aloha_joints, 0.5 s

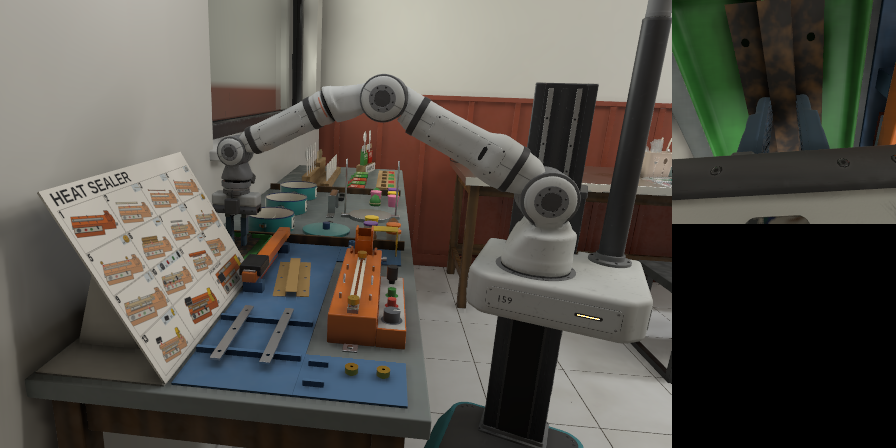R joints 75 57 60 0 63 -95, 244 -678 832, 0 0 -100, -35 94 0, 22. Torso joints 428. Base. Camera 1154 49 1201, -86 -43 -27, -45 89 3
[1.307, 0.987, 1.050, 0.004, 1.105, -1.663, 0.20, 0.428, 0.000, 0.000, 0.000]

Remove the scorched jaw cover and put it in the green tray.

[1.307, 0.999, 1.056, 0.004, 1.087, -1.662, 0.00, 0.428, 0.000, 0.000, 0.000]
